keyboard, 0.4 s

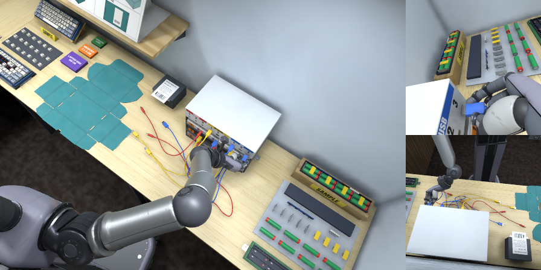R 202 936 397, 57 45 69, 61 33 -72, 0, tips 1 44 97, 14 61 106, 5 38 53, -8 36 49. Base. Camera 1130, 5 89 45, 100 -5 0

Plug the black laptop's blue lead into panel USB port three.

> d1 w1 e5
